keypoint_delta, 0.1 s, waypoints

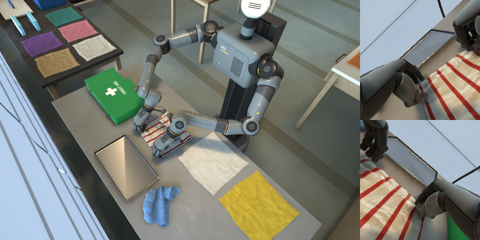R -185 1083 748, 0 100 -1, -76 -1 -65, 0, tips 17 47 121, 24 55 124, 6 54 124, -13 50 121. L -71 1065 606, 0 100 0, 83 0 56, 35, tips 16 -21 123, 26 -72 125, 6 -72 125, -15 -72 121. Base. Camera 1106, 2 80 60, 100 -3 0

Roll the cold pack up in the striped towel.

R501500501501500501495500495t502510496i499490496m500495498r500501500 L501515501494500495502500501t500500500i500500500m500500500r500500500 B500500500
